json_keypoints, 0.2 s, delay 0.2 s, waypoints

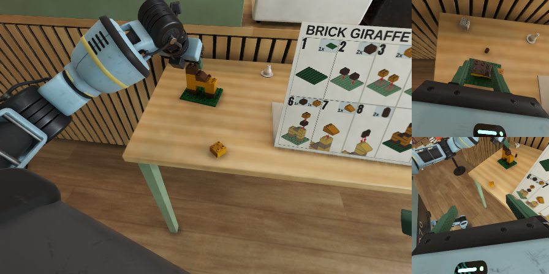R 383 -114 275, 20 79 -57, 97 -25 -1, 110. L 706 310 118, 65 6 -75, 10 -99 1, 48. Base. Camera 212 33 436, 59 27 -76, 42 -91 0
{"right": {"points": [358.8, -209.2, 343.7, 319.6, -97.8, 275.3, 445.6, -129.8, 274.5]}, "left": {"points": [627.4, 303.1, 208.9, 709.3, 276.4, 118.6, 702.5, 344.4, 118.1]}, "base": [0.0, 0.0, 0.000]}

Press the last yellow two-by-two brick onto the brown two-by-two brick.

{"right": {"points": [359.4, -208.8, 342.8, 319.9, -97.2, 275.0, 445.9, -129.0, 273.7]}, "left": {"points": [561.6, 275.0, 231.0, 633.4, 222.3, 138.6, 641.5, 313.2, 138.1]}, "base": [0.2, 0.4, 0.000]}
